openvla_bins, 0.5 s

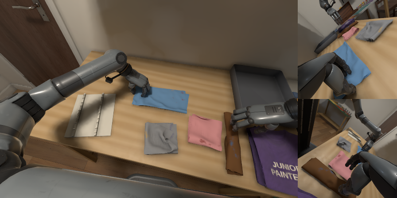R 356 108 496, 1 57 82, -97 -19 14, 60, tips 17 9 124, 27 84 125, 6 85 125, -16 85 121. L -45 -29 707, 4 58 81, -97 -16 16, 32, tips 17 -12 124, 25 -59 125, 6 -61 124, -14 -58 121. Base. Head 8 55. Camera 580, 0 -57 -82

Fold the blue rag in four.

128 128 128 128 128 128 157 128 128 128 128 128 128 128 128 128 128 128 128 128 128 128 128 128 128 21 128 123 127 127 134 127 128 134 128 129 134 128 128 128 128 128 128
